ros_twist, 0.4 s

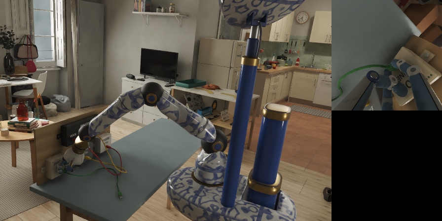R 664 245 56, 50 1 -87, 86 1 50, 26, tips 0 28 102, 13 12 151, -13 10 150. Base. Camera -216 1099 710, 41 -87 -27, -89 -44 8

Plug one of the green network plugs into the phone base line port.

twist: {linear: {x: -0.015, y: -0.001, z: -0.003}, angular: {x: 0.00, y: 0.00, z: 0.00}}
gripper: {position: 0.005}
thumb: {thumb_x: 0.000, thumb_y: 0.000, thumb_z: -0.004}
index: {index_x: 0.003, index_y: 0.018, index_z: 0.004}
middle: {middle_x: 0.014, middle_y: -0.007, middle_z: -0.006}
cmd_vel: {linear: {x: 0.000, y: 0.000}, angular: {z: 0.000}}
